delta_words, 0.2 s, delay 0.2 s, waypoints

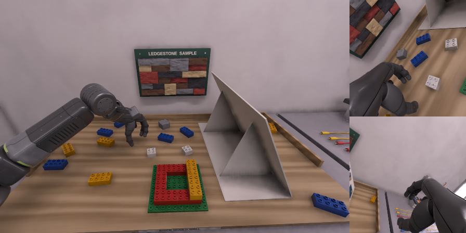R 381 67 261, 19 85 48, 33 -52 79, 51, tips 15 14 124, 24 79 125, 7 80 125, -10 40 66, -21 39 60. L -143 348 467, 0 100 1, -45 1 -89, 51, tips 15 -14 124, 24 -80 125, 6 -80 125, -10 -40 66, -22 -39 60. Base. Camera 427, 0 48 88, 100 1 0

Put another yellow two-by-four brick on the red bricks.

R right 0 tipaway 0 open 1t500500500i499500500m500501500r500500499l501500500 L right 0 tipaway 0 open 1t500500500i500499501m500499500r500500499l500500500 B518445577
